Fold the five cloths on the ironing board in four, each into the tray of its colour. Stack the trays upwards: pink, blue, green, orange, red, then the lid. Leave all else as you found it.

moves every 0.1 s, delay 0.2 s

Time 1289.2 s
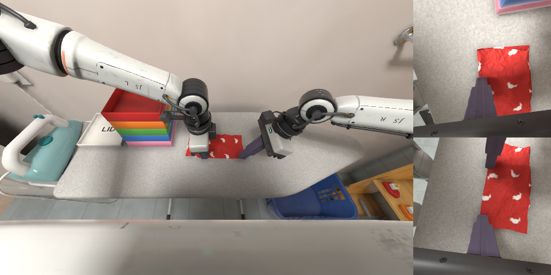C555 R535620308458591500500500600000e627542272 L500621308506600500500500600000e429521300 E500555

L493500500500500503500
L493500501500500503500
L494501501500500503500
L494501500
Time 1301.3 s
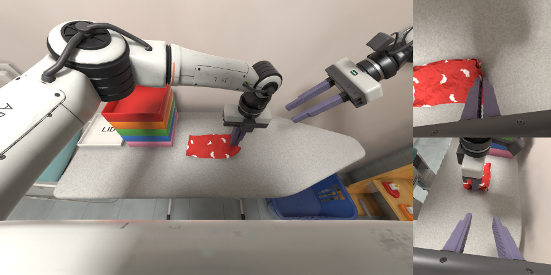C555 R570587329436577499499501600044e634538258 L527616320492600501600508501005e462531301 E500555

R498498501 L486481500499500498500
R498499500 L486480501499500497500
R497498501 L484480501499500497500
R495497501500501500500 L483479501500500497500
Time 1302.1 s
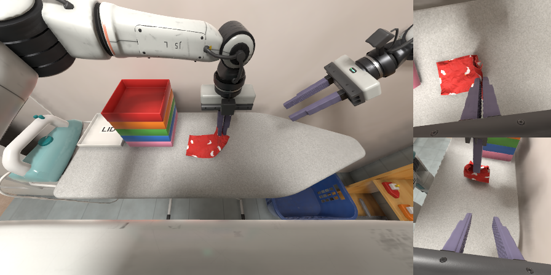C555 R568584330435576500500500600044e634538259 L514599321502600500600498501005e440522302 E500555

R490493503 L481476502500500499500
R489491503500500502500 L480476503
R486490504500500503500 L480476503
R485490505 L481476504500500499500
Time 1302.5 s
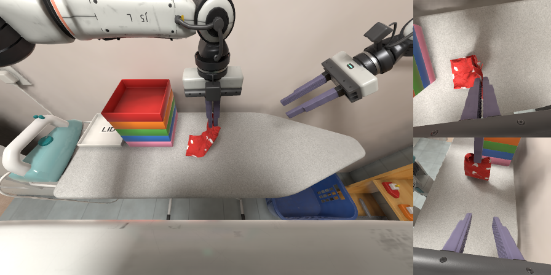C555 R563581331432574500500500600044e633537261 L505587322505600500600495500005e431517300 E500555

R484489505500500502500 L482475505e484488492
R483489504500500502500 L483474506e488487492
R483490504500500502500 L485473506
R483489504500500502500 L487472507500500499500
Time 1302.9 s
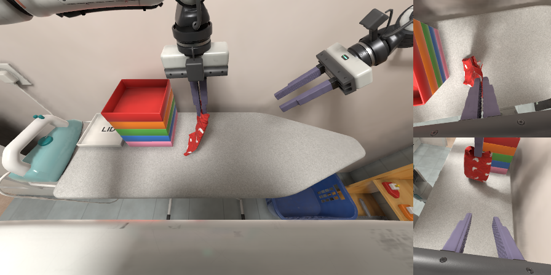C555 R557577333430572500500500600044e632537264 L498577324506600500600494500005e424512296 E500555

R482489505501500502500 L487473508
R482489505501500502500 L487474510
R481489505500500502500 L488475510
R481489505500500503500 L488476510500500499500
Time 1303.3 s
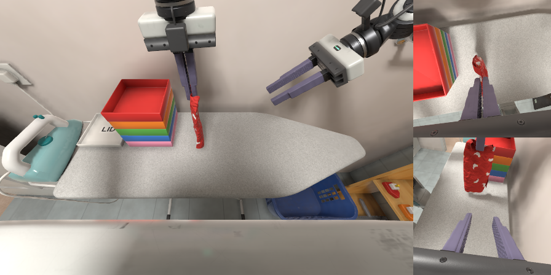C555 R549572335428570500500499600044e629536268 L492565327507600500600493500005e421509294 E500555

R480489504500500503500 L488478511
R479488504 L488480512
R479487505500500502500 L489481513
R479488505500500503500 L489482514500500499500
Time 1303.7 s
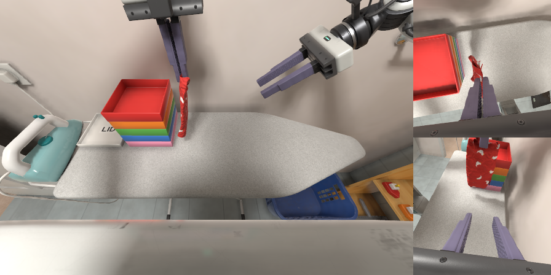C555 R540567337426567500500500600044e626534273 L486555332508600500600492500005e420506293 E500555

R479488505 L490484514
R480487504500500502500 L491485514
R482488504500500502500e493493507 L492487513
R490494502 L496493508
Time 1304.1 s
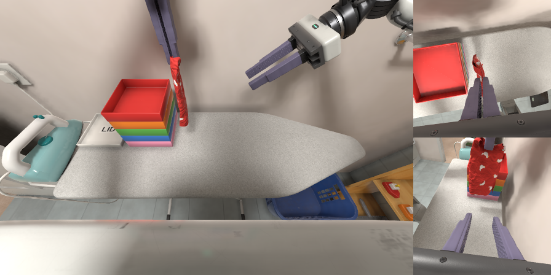C555 R531561339424565500499500600044e622533278 L482547338509600499600491500005e422504292 E500555

hold
R500500500
L500500500
hold
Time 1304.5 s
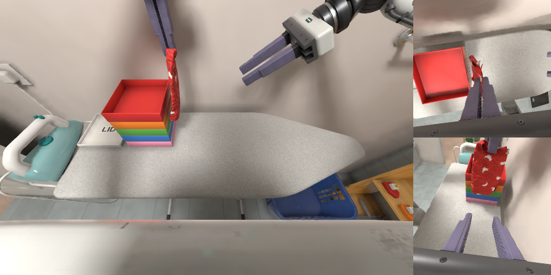C555 R528560340423564500500500600044e621531279 L481546340509600500600491500005e423504292 E500555

hold
hold
hold
hold
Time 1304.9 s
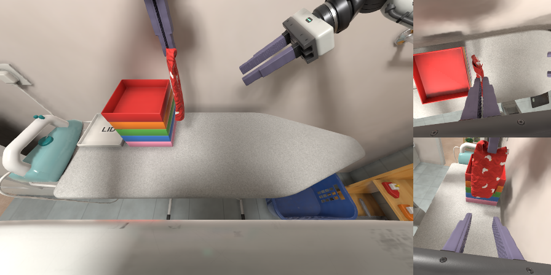C555 R528560340423564500500500600044e621532279 L481546340509600500600491500005e423504292 E500555

hold
hold
hold
hold
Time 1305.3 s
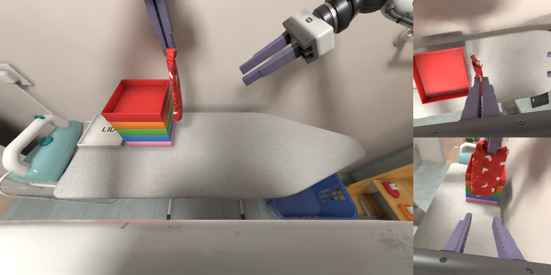C555 R528560340423564500500500600044e621532279 L481546340509600500600491500005e423504292 E500555

hold
hold
hold
hold
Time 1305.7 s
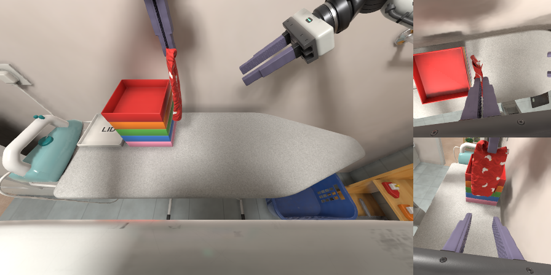C555 R528560340423564500500500600044e621532279 L481546340509600500600491500005e423504292 E500555

R496500500 L495500500500500498500
R492500500 L490501500500500497500
R489500500 L486501500500500496500
R489500500 L486501500500500496500
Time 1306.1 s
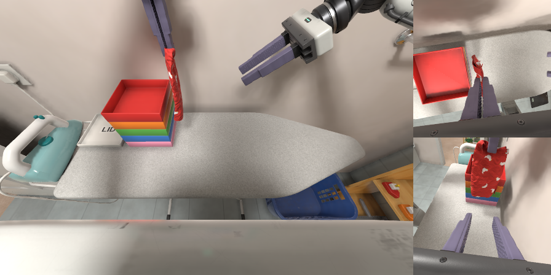C555 R526560340423564500500500600044e620531279 L478546340511599500599489500005e420505292 E500555

R489500500 L487501500500500496500
R488500500 L486502500500500496500e484502494
R488500500 L485503500500500496500
R487500500 L484502500500499496500
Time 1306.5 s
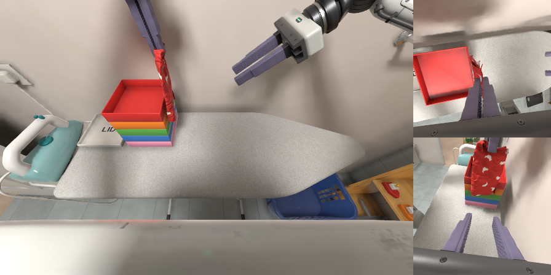C555 R521560340423564500500500600044e618531281 L473547340517599500599483500005e412506290 E500555

R487500501 L484503500499500496500
R486500501 L484503500499500496500
R486500500 L484503500500500495500
R486500500 L483504500500500495500
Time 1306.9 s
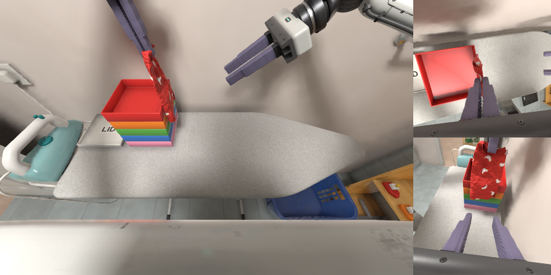C555 R515560340423564500500500600044e615530284 L465548340524597500597476501005e405509287 E500555

R486500500 L483505500500500495500
R486501500 L483506501500500495500
R485501500 L484506501500500496500
R485501500 L484506500500500496500
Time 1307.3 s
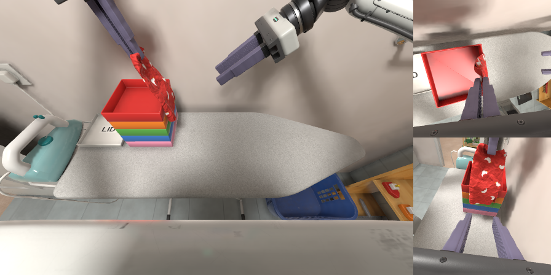C555 R508560340423564500500500600044e612530286 L457550340531595500595469501005e397514283 E500555

R486500500 L484506500500500495500
R485500500 L484506500500500495500
R485501500 L484507500500500496500
R486501500 L484506500500500496500
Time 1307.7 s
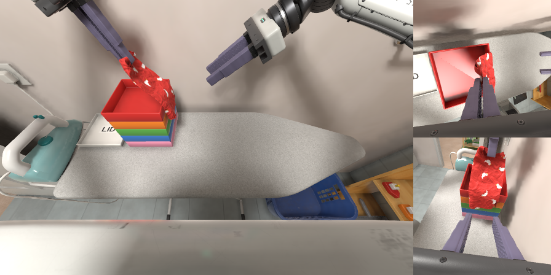C555 R502560340423564500500500600044e608529289 L450553340537593500593463500005e391518280 E500555

R486500500 L484506500500500496500
R486500500 L485506500500500497500
R486501500 L486506500500500497500
R487500500 L486506500500500497500
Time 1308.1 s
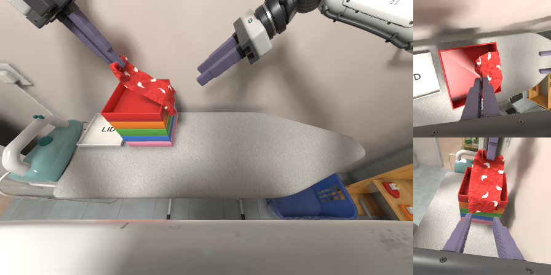C555 R496560340423564500500500600044e605528292 L443556340542591500591458500005e387522277 E500555

R487500500 L486506500
R488500500 L487505500500500498500e494501493
R489500500 L489505500500500497500
R490500500 L490504500
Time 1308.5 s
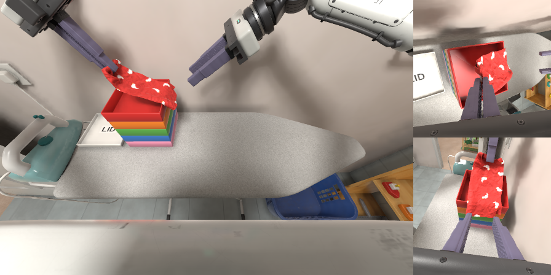C555 R491561340423564500500500600044e601528294 L438558340545589500589455500005e384524274 E500555

R493501500 L493503500500500499500
hold
hold
hold
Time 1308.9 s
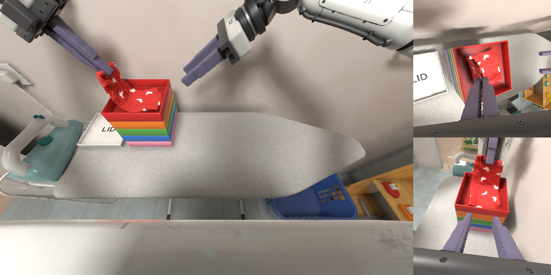C555 R488561340423564500500500600044e599527295 L435559340547588500588453500005e382525272 E500555

hold
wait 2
R494501500
R486502500 L500500500500500501500
R482503500
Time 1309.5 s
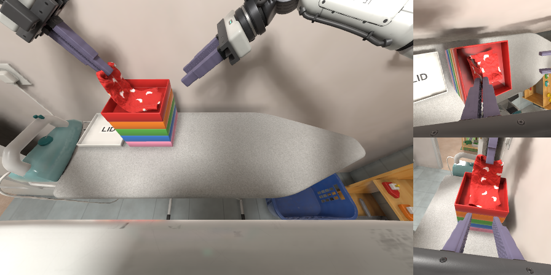C555 R486561340423564500500500600044e598527295 L435559340547588500588453500005e382525272 E500555

R481503500 L500500501500500502500
R480504500
R480504500 L500500500500499502500
R479505500 L500500500500499502500
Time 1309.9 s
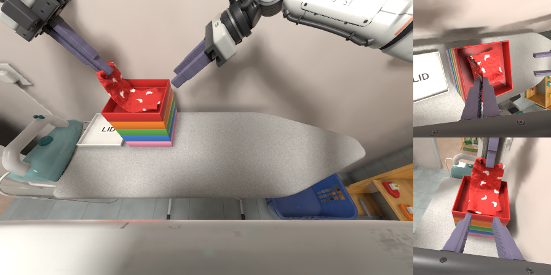C555 R478563340423564500500500600044e592527298 L435559340544590500590456500005e383524273 E500555

R478506500 L500500500500500502500
R478507500 L500501500500501502500
R478507500 L500500500500500502500
R477507500 L500500500500500502500
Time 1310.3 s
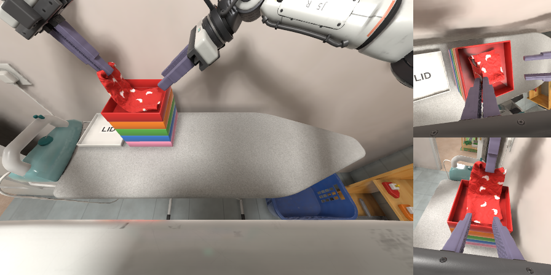C555 R469565340424564500500500600044e584527301 L435559340542591500591458500005e383523273 E500555

R477507500 L500500500500500502500
R478507500 L500501500499500503500
R478508500 L499501500499500504500
R478509500 L499500500500500504500
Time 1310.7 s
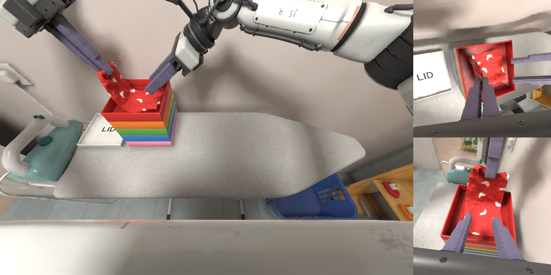C555 R459568340424564500500500600044e576528303 L435559340539592500592461501005e384523274 E500555

R479509500 L500500499501500503500
R480510500 L500501499500500503500
R482511499 L499501500500500503500
R484511500 L500501501500500504500
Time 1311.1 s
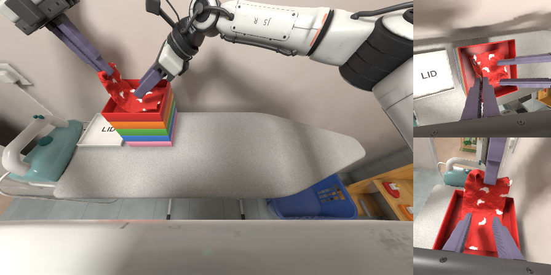C555 R449573339424564500499500600044e567530304 L435560340533594500594467501005e385522275 E500555

R486510501 L500501500500500505500
R487511500 L500501499500500505500
R489512500 L500501499500500505500
R494508500 L500501499500500504500
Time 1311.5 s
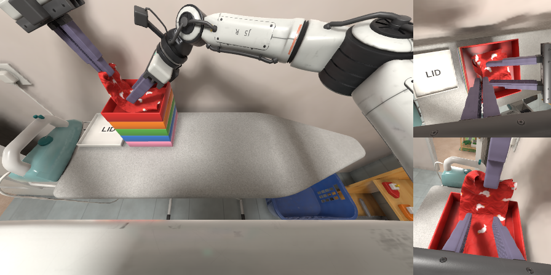C555 R443577339423564500499500600044e561533304 L435560340527596500596473501005e386520276 E500555

hold
hold
hold
hold
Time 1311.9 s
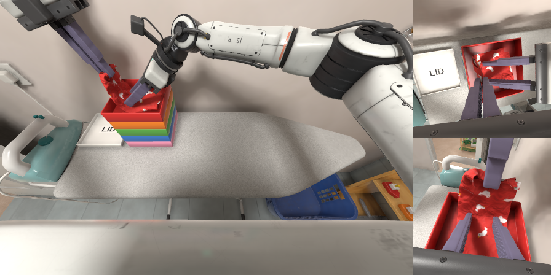C555 R442579339423564500500500600044e560534304 L435560340524597500597476501005e387520276 E500555

R500502500
R500503499
hold
hold
hold
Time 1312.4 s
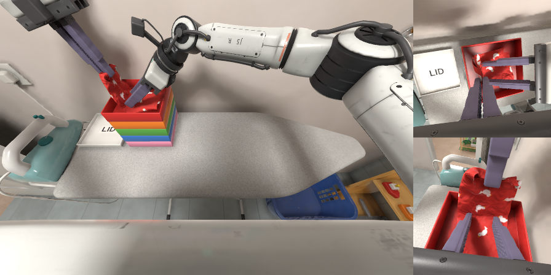C555 R442580339423564500500500600044e560534304 L435560340524597500597476501005e387520276 E500555

hold
R500501500
R499502500
hold
R498502500
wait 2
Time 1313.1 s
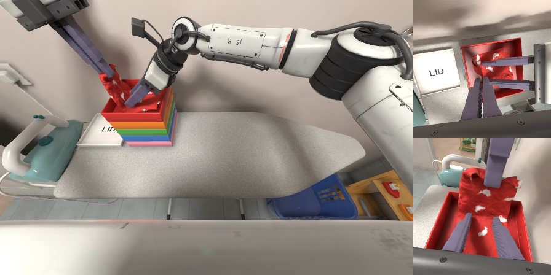C555 R441580339423564500500500600044e559534304 L435560340524597500597476501005e387520276 E500555

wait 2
L502499500500500502500
L503498500500500504500
L504497500500500504500
L504498500500500504500
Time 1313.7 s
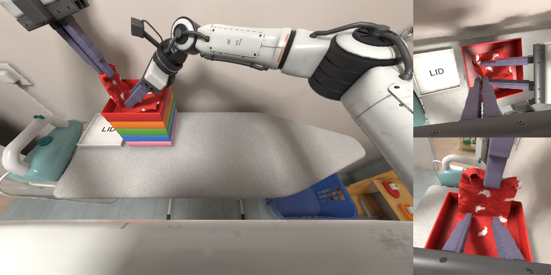C555 R441580339423564500500500600044e559534304 L436560340522597500597478501005e388519277 E500555

L504498500500500504500
L504498501500500504500
L504499501500500504500
L504499500500500504500
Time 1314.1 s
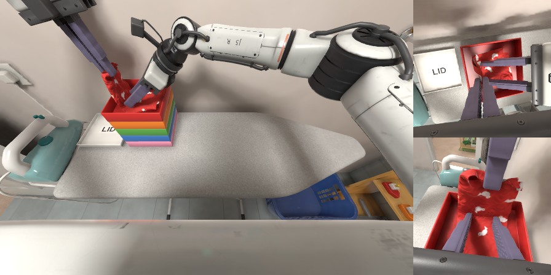C555 R441580339423564500500500600044e559534304 L437559340517599500599483501005e390517279 E500555

L505499500500500504500
L505499500500500503500
L505500500500500503500
L504500500500500503500
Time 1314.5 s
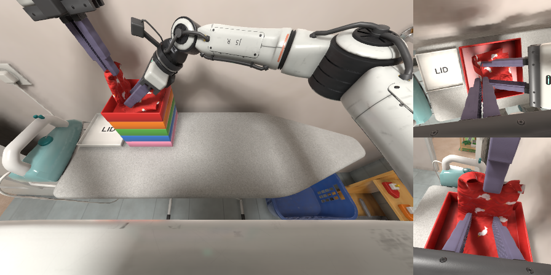C555 R441580339423564500500500600044e559534304 L440559340510599500599490501005e393516281 E500555

L505500500499500504500
L505500500499500503500
L505500500500500503500
L504500500500500503500
